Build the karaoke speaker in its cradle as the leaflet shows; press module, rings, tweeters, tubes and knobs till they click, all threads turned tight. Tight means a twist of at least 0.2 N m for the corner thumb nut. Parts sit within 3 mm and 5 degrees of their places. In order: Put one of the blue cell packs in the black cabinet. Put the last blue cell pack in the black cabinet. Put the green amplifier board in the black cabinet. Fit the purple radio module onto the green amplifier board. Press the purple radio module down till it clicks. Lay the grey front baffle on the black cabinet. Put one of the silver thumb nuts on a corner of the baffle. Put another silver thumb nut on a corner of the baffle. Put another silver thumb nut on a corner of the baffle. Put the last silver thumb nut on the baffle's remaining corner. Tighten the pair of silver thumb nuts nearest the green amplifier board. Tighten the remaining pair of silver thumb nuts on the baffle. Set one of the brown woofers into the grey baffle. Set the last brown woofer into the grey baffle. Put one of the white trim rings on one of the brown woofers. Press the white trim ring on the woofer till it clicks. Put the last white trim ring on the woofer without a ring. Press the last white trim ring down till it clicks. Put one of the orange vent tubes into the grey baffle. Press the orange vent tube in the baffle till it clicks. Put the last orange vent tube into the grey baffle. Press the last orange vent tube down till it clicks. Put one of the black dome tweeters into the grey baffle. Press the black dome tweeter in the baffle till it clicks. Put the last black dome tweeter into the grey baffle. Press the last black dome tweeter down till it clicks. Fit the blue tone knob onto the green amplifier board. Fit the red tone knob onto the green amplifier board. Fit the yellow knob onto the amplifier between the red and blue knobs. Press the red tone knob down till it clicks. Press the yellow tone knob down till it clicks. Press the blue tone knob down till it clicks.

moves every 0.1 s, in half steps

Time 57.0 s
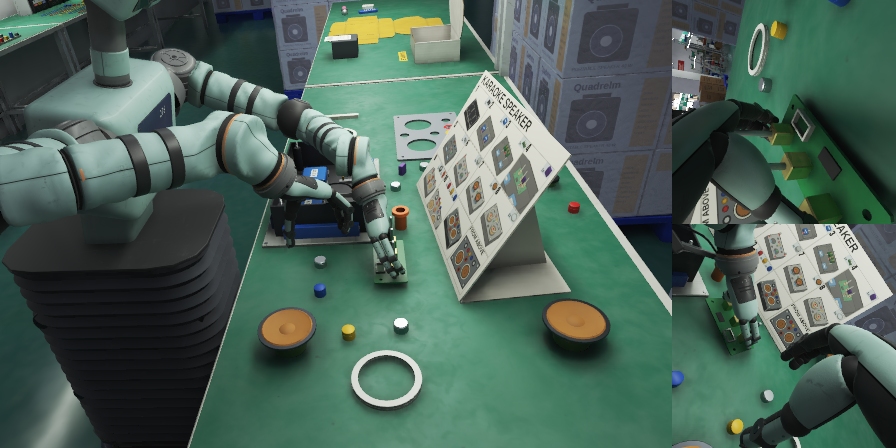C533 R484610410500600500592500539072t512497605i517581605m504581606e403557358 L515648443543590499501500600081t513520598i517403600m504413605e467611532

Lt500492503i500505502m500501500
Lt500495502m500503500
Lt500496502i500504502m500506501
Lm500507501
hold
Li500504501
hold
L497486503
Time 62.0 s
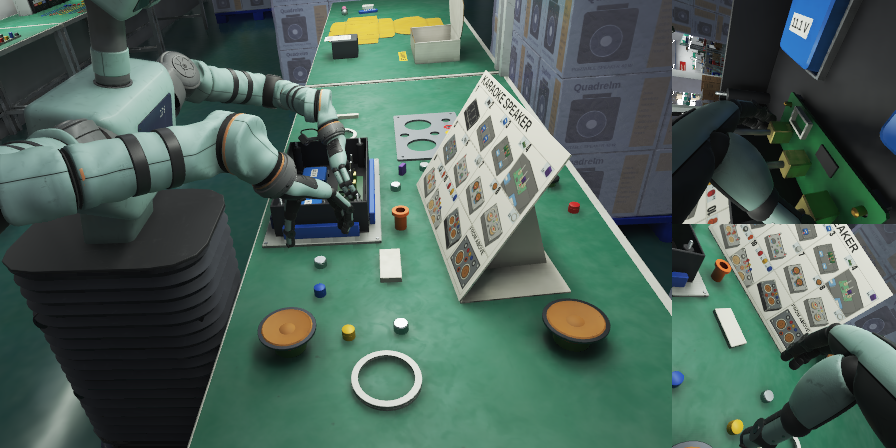C533 R484610410500600500592501539072t512497605i517581605m504581606e403557358 L498647511545589500501500600081t511524595i517399597m503400599e445614597

Li500499500m500495497
L492486500m500499500
L483466501m500501500
L480442501m500501500
L486418500
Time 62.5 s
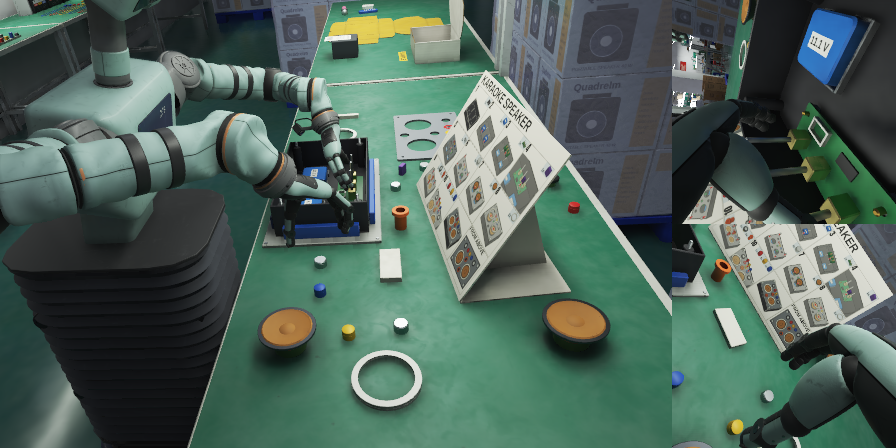C533 R484610410500600500592501539072t512497605i517581605m504581606e403557358 L495638511546589500501500600081t513523596i517399597m503398598e446610599

L492416500
L496432502
L499454501
hold
L499494501
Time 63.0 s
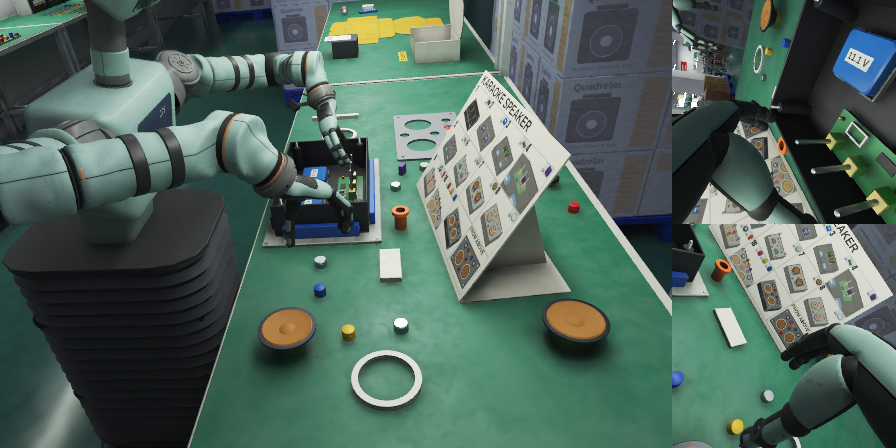C533 R484610410500600500592501539072t512497605i517581605m504581606e403557358 L495625511545589500501500600081t513523596i517399597m503398598e449600600

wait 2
Lt500499500m500501501
Lt500497502i499503502m500510503
Lt500494504i497508505m500546495
Lt500490506i496510506m501558477
Lt502491505i497509505m502547464
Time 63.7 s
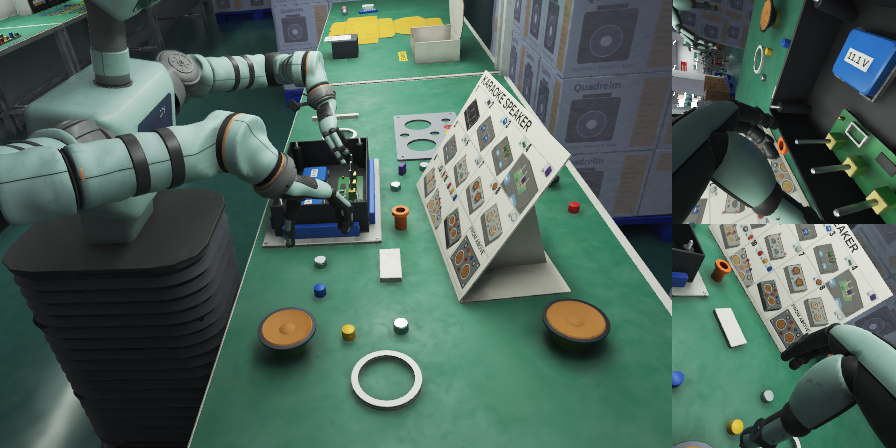C533 R484610410500600500592501539072t512497605i517581605m504581606e403557358 L495625511545589500501500600074t513515601i514407602m504451585e449600600

Lm502521470
Lt499497501
hold
hold
L508498480500512503500t499489502i499505502
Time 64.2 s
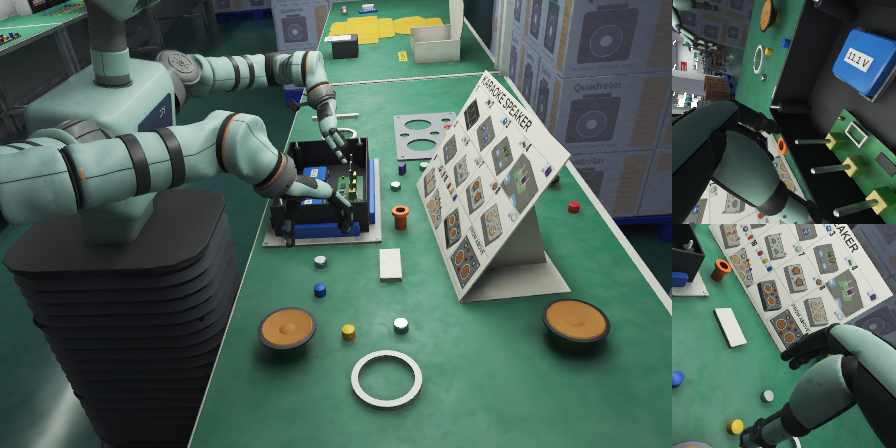C533 R484610410500600500592501539072t512497605i517581605m504581606e403557358 L495625511545589499503500600061t513510603i513411604m505463563e449600600

L518500457500528508500t500483502i500511502
L527502435502542513500t500484501i500511501
L535502418503552514500t500488500i500512500e566512400
L539500405505558515500t500496500i500510500e571504374
L540502401508560515500t500497500i500501500
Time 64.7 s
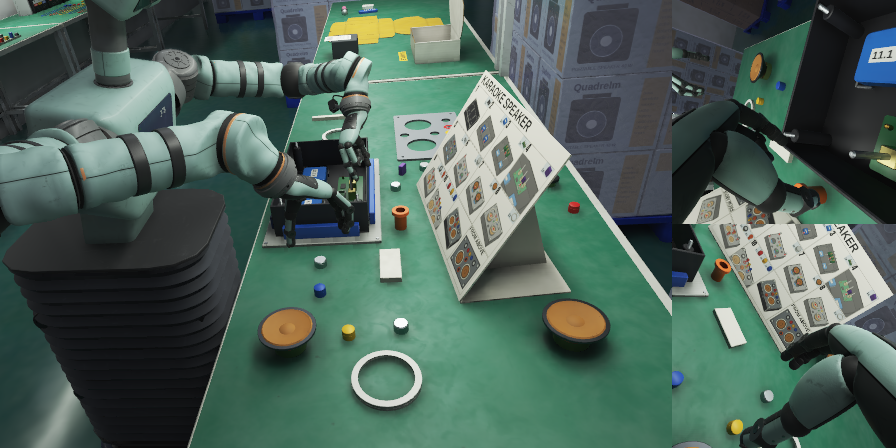C533 R484610410500600500592501539072t512497605i517581605m504581606e403557358 L504627489528595485547500588033t513492605i513429606m505463563e465602577

L539502402509558514500t500492499i500504500m500500498
L535500410509554511500t500501500i500499500m500500499
L526500431507542507500t500498500i500505500
L517498453506530503500t500502500i500501500m500500501
L509498478504516498500t500497500
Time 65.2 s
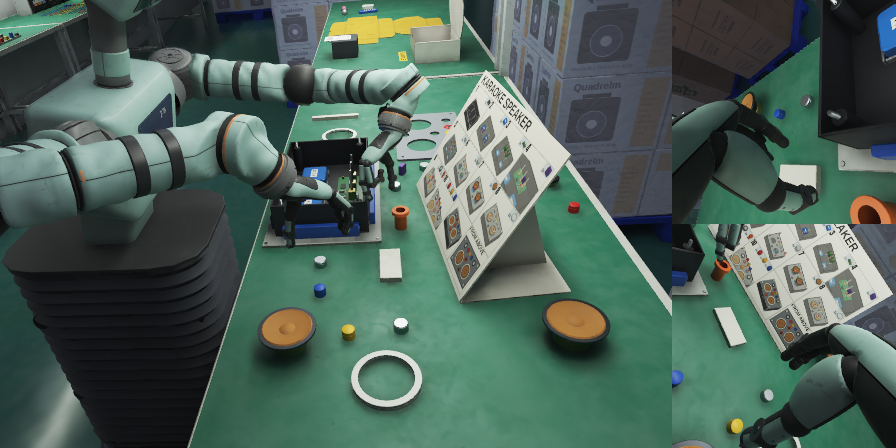C533 R484610409500600500592500539072t512497605i517581605m504581606e403557358 L512628469512598483579501561029t513489604i513431606m505463562e473593538

Lt500501500i500500499
Li500501500
L497496506500498500500
hold
hold
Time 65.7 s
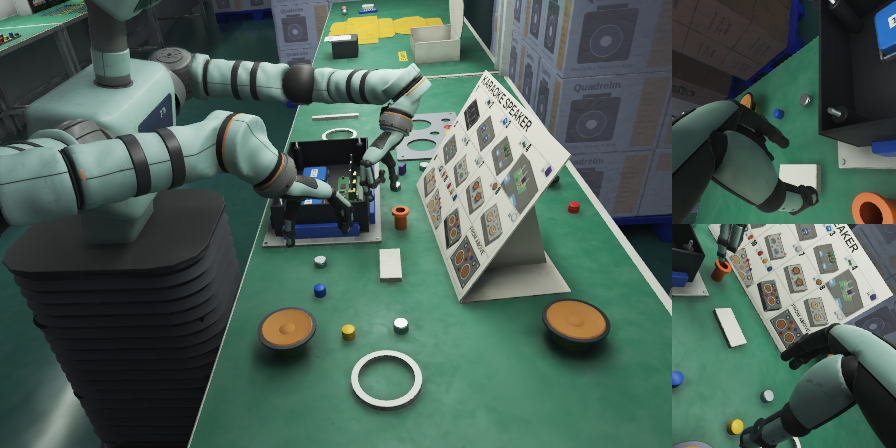C533 R484610410500600500592501539072t512497605i517581605m504581606e403557358 L512628469513598484579500561030t513490604i513432606m505463563e473592535

B501500501
B505503509
L497498503 B514508525
B524513541
B531517554
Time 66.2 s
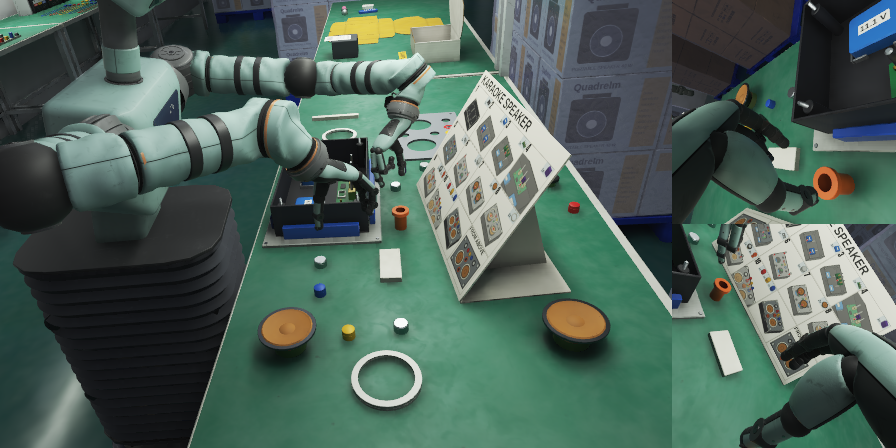C533 R498610424500600500588500547072t512497605i517581605m504581606e419557364 L521627486515598485573500568030t513490604i513432606m505463563e475592545

B535520561
B537521564
B535520561
B530517553
B522513540
